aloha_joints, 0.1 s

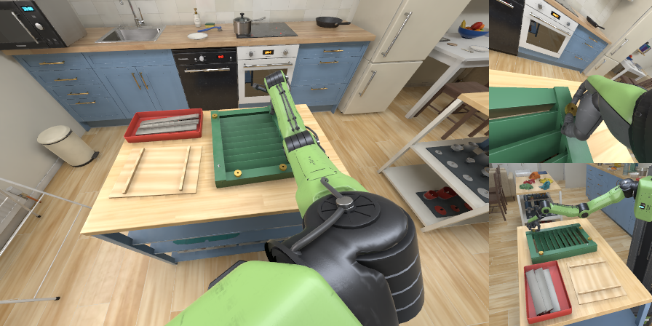R joints 49 37 56 -81 41, 604 -575 52, 0 0 -100, 43 -90 0, 11, tips 18 29 106, 18 66 108, 6 44 72, -10 41 64. Torso joints 642. Base. Head -35 52. Camera 111 -43 540, 51 -35 -79, -57 -82 0
[0.852, 0.650, 0.974, -1.420, 0.717, 0.11, 0.018, 0.029, 0.106, 0.018, 0.066, 0.108, 0.006, 0.044, 0.072, -0.010, 0.041, 0.064, 0.642, 0.000, 0.000, 0.000, -0.609, 0.906]

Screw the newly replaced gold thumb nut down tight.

[0.852, 0.651, 0.975, -1.420, 0.717, 0.16, 0.017, 0.026, 0.106, 0.019, 0.069, 0.108, 0.006, 0.044, 0.071, -0.010, 0.041, 0.063, 0.642, 0.000, 0.000, 0.000, -0.608, 0.906]
